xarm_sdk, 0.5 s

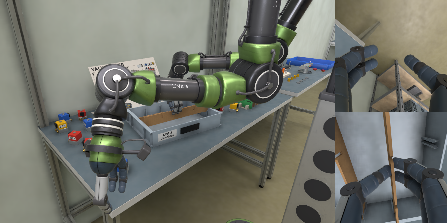R 491 57 94, -12 2 -99, -97 22 12, 0, tips 0 -6 145, 12 8 146, -12 8 146. L 172 567 151, 0 0 -100, -64 76 0, 40, tips 0 29 145, 12 -28 146, -12 -28 146. Base. Camera -169 730 512, 66 -63 -41, -69 -72 1
right.set_servo_cartesian([490.5, 56.5, 94.0, 173.2, -0.6, -102.6])
right.set_gripper_position(0)
right.move_thumb(0.0, -6.3, 144.8)
right.move_index(11.5, 8.3, 146.3)
right.move_middle(-11.5, 8.3, 146.3)
left.set_servo_cartesian([172.0, 567.0, 151.1, 180.0, 0.1, -139.9])
left.set_gripper_position(267)
left.move_thumb(0.0, 28.8, 145.1)
left.move_index(11.5, -28.0, 146.5)
left.move_middle(-11.5, -28.0, 146.5)
base.move(0.0, 0.0, 0.0)

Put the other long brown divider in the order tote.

right.set_servo_cartesian([491.2, 56.1, 52.8, 173.3, -0.5, -102.6])
right.set_gripper_position(2)
right.move_thumb(0.0, 17.7, 130.7)
right.move_index(11.5, -13.6, 135.3)
right.move_middle(-11.5, -13.7, 135.3)
left.set_servo_cartesian([172.2, 567.0, 151.1, 180.0, 0.1, -139.9])
left.set_gripper_position(268)
left.move_index(11.5, -28.3, 146.5)
left.move_middle(-11.5, -28.3, 146.5)
base.move(0.1, -0.1, 0.0)
